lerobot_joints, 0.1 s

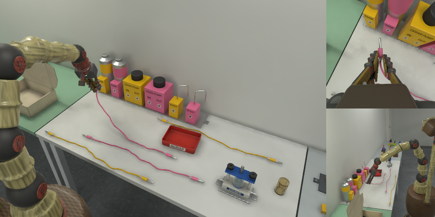R joints -18 2 19 98 -1 36 -7, 628 193 179, 41 12 -91, 43 -90 7, 12. Torso joints 46. Base. Camera -202 -669 954, 68 38 -63, 48 -88 0
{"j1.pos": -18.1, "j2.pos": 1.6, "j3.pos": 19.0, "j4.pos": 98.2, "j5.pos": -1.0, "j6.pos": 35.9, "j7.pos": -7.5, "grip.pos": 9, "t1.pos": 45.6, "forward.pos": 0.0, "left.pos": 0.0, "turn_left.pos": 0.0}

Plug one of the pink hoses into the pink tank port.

{"j1.pos": -18.3, "j2.pos": 6.1, "j3.pos": 18.6, "j4.pos": 94.5, "j5.pos": -1.2, "j6.pos": 39.6, "j7.pos": 0.8, "grip.pos": 0, "t1.pos": 45.6, "forward.pos": -0.1, "left.pos": 0.0, "turn_left.pos": 0.0}
